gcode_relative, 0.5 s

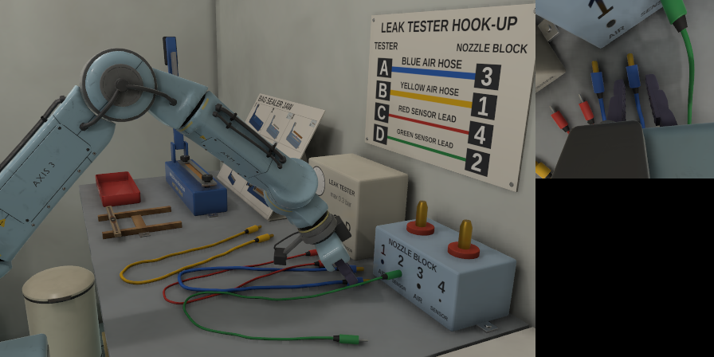R 704 -20 25, 52 -17 -84, -33 -95 -1, 26. Base. Camera 251 -716 432, 38 89 -27, 92 -39 0

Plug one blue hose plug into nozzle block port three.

G91 G1 X4.8 Y-1.9 Z-8.2
